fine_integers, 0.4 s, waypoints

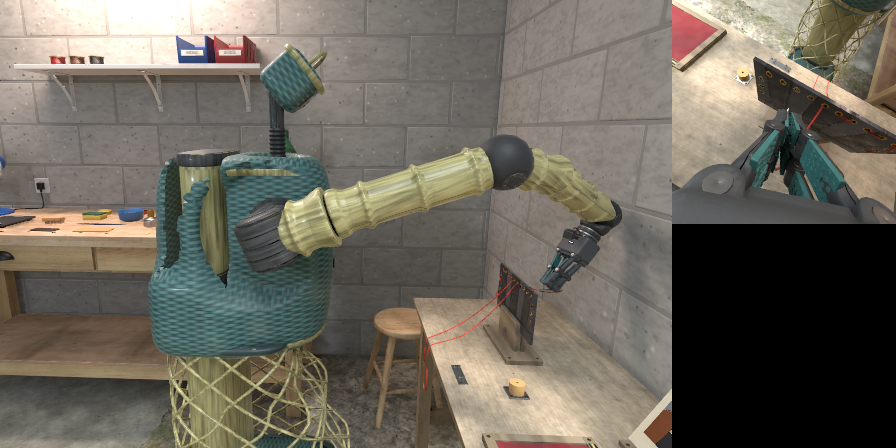R 801 17 919, -57 -16 -80, -26 97 -1, 3. Base. Camera 259 -1119 1326, -5 98 -22, 100 5 0
80053,1745,91893,3198,-24873,1166,299,0,0,0

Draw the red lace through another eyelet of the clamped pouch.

77855,2788,91972,41,-25077,-103,0,4,1,0
